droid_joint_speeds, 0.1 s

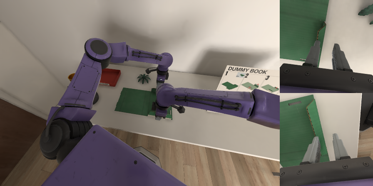R joints 114 7 68 106 -49 -79 3, 362 58 68, 1 0 -100, -94 -34 -1, 32. L joints 113 25 53 79 -39 -83 -3, 578 148 69, 0 0 -100, 94 34 0, 32. Torso joints 635. Base. Head 30 53. Camera 112 37 583, 52 30 -80, 50 -87 0

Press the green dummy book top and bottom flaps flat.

[-0.16, -0.01, 0.00, -0.08, -0.14, -0.02, 0.00, 0.66, -0.03, 0.01, -0.04, 0.11, -0.10, 0.12, 0.04, 0.66, 0.000, 0.000, 0.000, 0.00, 0.00, 0.00]
